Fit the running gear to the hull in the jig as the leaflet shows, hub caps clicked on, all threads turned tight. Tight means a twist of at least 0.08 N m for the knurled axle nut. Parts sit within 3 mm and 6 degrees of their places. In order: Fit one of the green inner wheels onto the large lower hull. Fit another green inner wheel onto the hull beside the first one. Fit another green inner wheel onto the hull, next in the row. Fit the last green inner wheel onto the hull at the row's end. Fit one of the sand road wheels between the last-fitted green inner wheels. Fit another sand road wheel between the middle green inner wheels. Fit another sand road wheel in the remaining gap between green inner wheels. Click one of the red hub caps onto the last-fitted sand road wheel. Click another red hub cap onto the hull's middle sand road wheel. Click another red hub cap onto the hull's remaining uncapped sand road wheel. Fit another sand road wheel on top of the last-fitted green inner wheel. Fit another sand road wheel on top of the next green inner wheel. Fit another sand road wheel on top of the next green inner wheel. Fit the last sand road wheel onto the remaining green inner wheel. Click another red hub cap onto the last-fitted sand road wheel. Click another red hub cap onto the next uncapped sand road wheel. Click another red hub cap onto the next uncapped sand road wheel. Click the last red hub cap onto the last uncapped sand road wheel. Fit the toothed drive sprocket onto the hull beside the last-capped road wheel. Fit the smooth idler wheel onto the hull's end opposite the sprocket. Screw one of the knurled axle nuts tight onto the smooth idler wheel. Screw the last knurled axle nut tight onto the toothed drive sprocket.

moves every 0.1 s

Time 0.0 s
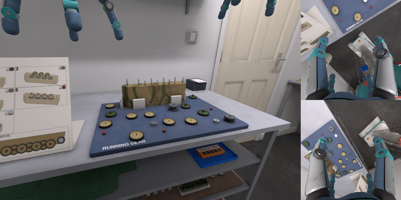C520 R557475329501600500413500450126t500427623i572500623m500572623r428500623e616426287 L469491308500600500587500550126t500573623i573500623m500427623r427500623e420447256 E470521

R500499499 L500499499
B500500497
B501500490
B503500479
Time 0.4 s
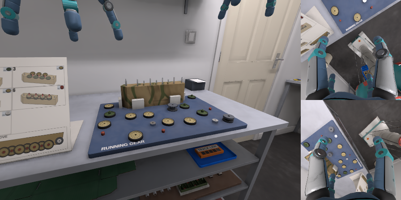C520 R557475329501600500413501451126t500427623i572500623m500572623r428500623e616426287 L470491308500600500587500549126t500573623i573500623m500427623r427500623e420447256 E470521

R502498499 L502498499 B505499468
B506498458
R501499500 B507497451
B508496445
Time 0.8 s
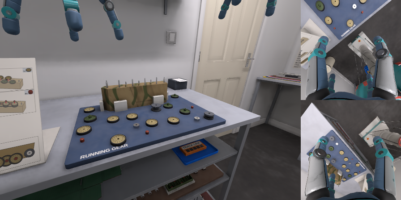C521 R555476326501600500413500451126t500427623i572500623m500572623r428500623e614428285 L468492306500600500587500549126t500573623i573500623m500427623r427500623e418448255 E470521

R501499499 L501499500 B509494441
R501499499 L501499500 B510492437
B511490437
B511488437
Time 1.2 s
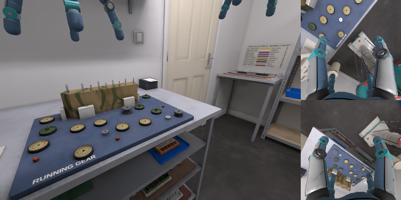C520 R559476327501600500412500453126t500427623i572500623m500572623r428500623e615427286 L470491308500600500588500548126t500573623i573500623m500427623r427500623e419448254 E470521

B512485435
B512483437
B511480443
B511478445
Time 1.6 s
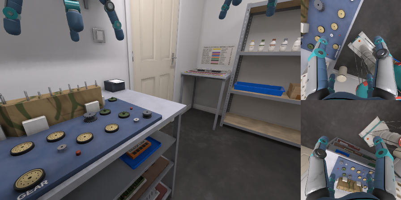C521 R558478330501600500412500453126t500427623i572500623m500572623r428500623e614429289 L470493311500600500588500547126t500573623i573500623m500427623r427500623e418449258 E470521

B512476449
B512473455
B512472461
B512470468
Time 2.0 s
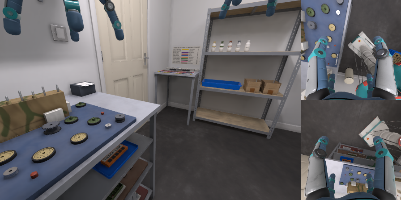C520 R554478324501600500412500453126t500427623i572500623m500572623r428500623e611429283 L466493306500600500588500547126t500573623i573500623m500427623r427500623e415449254 E470521

R500499500 B511469477
B509467486
B507466496
R500498499 B505465504
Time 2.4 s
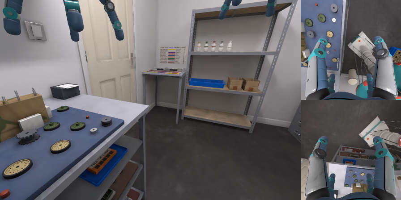C521 R554478326501600500413500451126t500427623i572500623m500572623r428500623e612429284 L466493306500600500587500549126t500573623i573500623m500427623r427500623e416449254 E470521

L500498498
R500498499 B502465511
B502465515
B501466520
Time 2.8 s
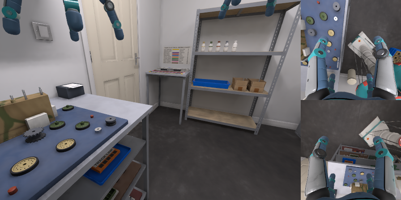C521 R552477327501600500413500450126t500427623i572500623m500572623r428500623e612428284 L465493305500600500587500550126t500573623i573500623m500427623r427500623e416449254 E470521

L500499499 B501467527
B501468526
R500499499 B501469535
R500499499 B500470544
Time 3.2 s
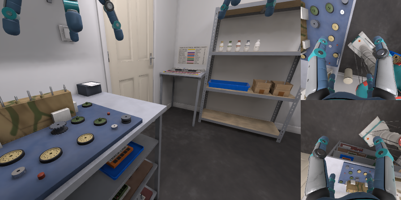C520 R555475328501600500414500449126t500427623i572500623m500572623r428500623e615425285 L468490305500600500586500551126t500573623i573500623m500427623r427500623e420446255 E470521

B500471547
B501473550
B501474557
R500499500 L500499499 B502476566
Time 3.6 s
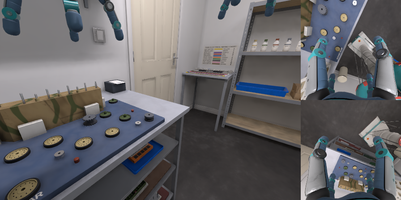C520 R554474333501600500414500450126t500427623i572500623m500572623r428500623e613425292 L467489311500600500586500550126t500573623i573500623m500427623r427500623e418446259 E470521

L498499499 B502478569
R499499500 B502479575
L500498500 B502482577
B503484578
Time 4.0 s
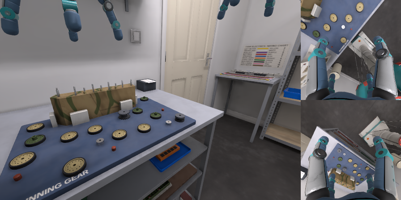C520 R555478330501600500414500449126t500427623i572500623m500572623r428500623e616429287 L468494307500600500586500551126t500573623i573500623m500427623r427500623e421450257 E470521

B503486580
B504488583
B504490584
B503492586
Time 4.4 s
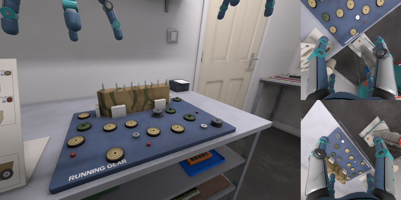C520 R555477328501600500413500451126t500427623i572500623m500572623r428500623e613427286 L468492307500600500587500549126t500573623i573500623m500427623r427500623e418449256 E470521

L499499499 B502494585
R500498499 B502497580
B502500577
B502502574
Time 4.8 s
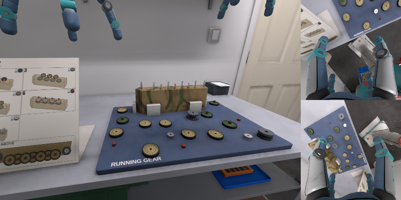C521 R554476330501600500415501448126t500427623i572500623m500572623r428500623e616427288 L467492306500600500585500552126t500573623i573500623m500427623r427500623e420448255 E470521

B501505570
B501507565
R500499499 B501509560
B501511554
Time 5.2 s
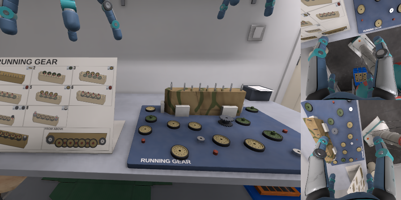C520 R549472329501600500414501448126t500427623i572500623m500572623r428500623e609423286 L461488305500600500586500552126t500573623i573500623m500427623r427500623e414444255 E470521

B501513548
R501499499 L501499500 B501514541
B501516535
B501517528
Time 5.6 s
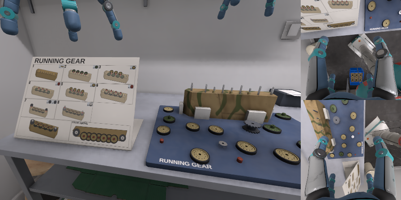C520 R554475330501600500414501449126t500427623i572500623m500572623r428500623e614426288 L467491307500600500586500551126t500573623i573500623m500427623r427500623e419447256 E470521

B501518522
B501519515
hold
R502498498 L502498498
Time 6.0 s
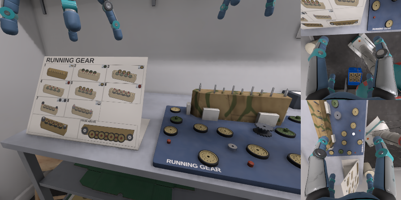C521 R558478327501600500413501451126t500427623i572500623m500572623r428500623e617428285 L471493306500600500587500549126t500573623i573500623m500427623r427500623e421449255 E470521

hold
hold
hold
hold
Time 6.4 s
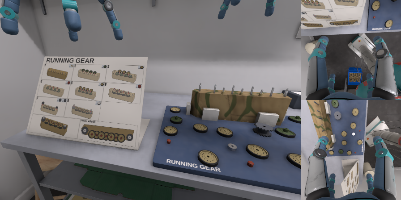C521 R558478328501600500413501451126t500427623i572500623m500572623r428500623e617428285 L471493306500600500587500549126t500573623i573500623m500427623r427500623e421449255 E470521

hold
B500500500 E496500
E479501
E458501
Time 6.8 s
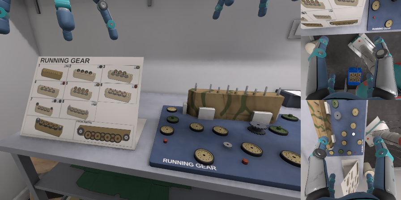C520 R553475330501600500415500448126t500427623i572500623m500572623r428500623e613426290 L466491307500600500585500552126t500573623i573500623m500427623r427500623e418447254 E469521

E446502
E456501
hold
hold
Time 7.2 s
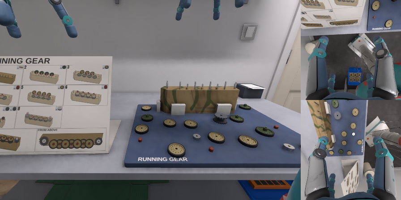C521 R532478338501600500426500433126t500427623i572500623m500572623r428500623e599429310 L452494298500600500574500567126t500573623i573500623m500427623r427500623e415450237 E457521

hold
hold
hold
hold
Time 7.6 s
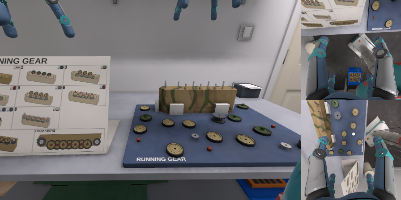C521 R531478338501600500427500432126t500427623i572500623m500572623r428500623e598429311 L451494298500600500573500568126t500573623i573500623m500427623r427500623e415450236 E457521

R506505499t500502500i499500500m500499500r501500500
R512512500t500510500i490500500m500490500r510500500
R519519501t500512500i488500500m500488500r512500500
R523524500500499500500t500510499i489500499m500489499r511500499
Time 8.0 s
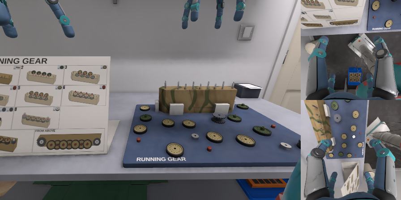C521 R536484339501600500427500432114t500436624i564500624m500564624r436500624e603437314 L451494298500600500573500568126t500573623i573500623m500427623r427500623e415450236 E457521

R523526499t500507499i490500499m500490499r510500499e523573529
R522527500t500506500i489500500m500489500r511500500e516579526
R525528501499500500500t500505500i488500500m500488500r512500500e514567511
R527528500t500506500i488500500m500488500r512500500e516552497
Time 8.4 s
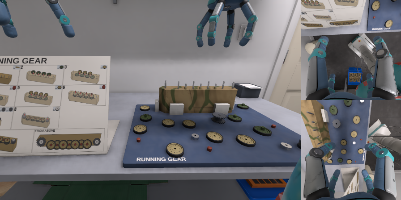C520 R548495341500600500427499432090t500446623i549500623m500549623r451500623e613466324 L451492300500600500574500567126t500573623i573500623m500427623r427500623e414448239 E457521

R528529499500499499500t500507500i488500500m500488500r512500500e520540487
R527530500t500508500i495500500m500495500r505500500e521531482
R527530500t500509500i495500500m500495500r505500500e522525477
R527530500t500509500e522519474
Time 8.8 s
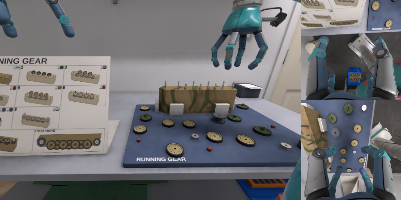C520 R561509341500600500427500432071t500456623i541500623m500541623r459500623e621481316 L451492300500600500574500567126t500573623i573500623m500427623r427500623e414448239 E457521

R527529500500499500500t500501500i495500499m500495499r505500499e521512472
R527529501t500509499i481500496m500481496r519500496e520507471
R527530501501499500500t500504500i499500500m500499500r501500500e519509470
R527530501t500503500i504500501m500504501r496500501
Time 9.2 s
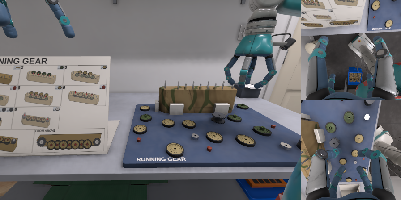C521 R571525340500600500429500430056t500463623i532500622m500532622r468500622e629488303 L451494297500600500573500568126t500573623i573500623m500427623r427500623e415450236 E457521

R527529501
R527530501
R527530500
R527529500500499500500
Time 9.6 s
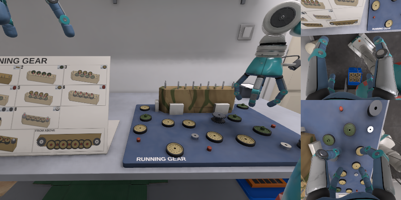C521 R583538341500600500429500429062t500462623i538500623m500538623r462500623e633496292 L451494298500600500573500568126t500573623i573500623m500427623r427500623e415450236 E457521

R527530500
R527530501
R524527501
R521523500501499500500
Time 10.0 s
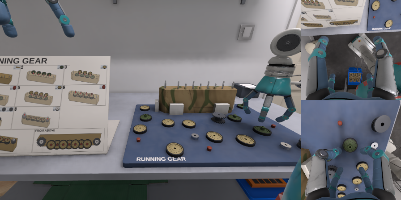C521 R593550341500600499430499429062t500462623i538500623m500538623r462500623e635501283 L451494298500600500573500568126t500573623i573500623m500427623r427500623e415450236 E457521

R516518500
R511513500
R505509500
R502506499
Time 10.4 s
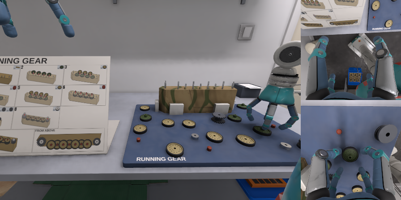C521 R598557341500600500430500428062t500462623i538500623m500538623r462500623e636503280 L451494298500600500573500568126t500573623i573500623m500427623r427500623e415450236 E457521

hold
hold
R500499500
hold
hold
R500498500
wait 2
R499501500500500499500
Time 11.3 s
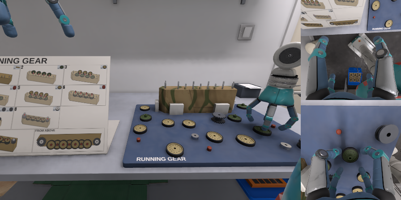C521 R598557341500600500430500428062t500462623i538500623m500538623r462500623e636503279 L451494298500600500573500568126t500573623i573500623m500427623r427500623e415450236 E457521

R498505501
R498508501
R498508501
R499505500
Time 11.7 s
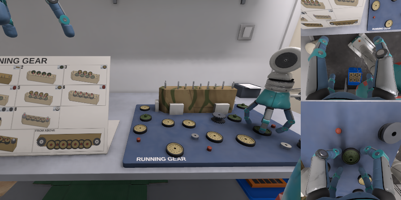C521 R597561342501600500430500428062t500462623i538500623m500538623r462500623e635504281 L451494297500600500573500568126t500573623i573500623m500427623r427500623e415450236 E457521

hold
hold
hold
hold
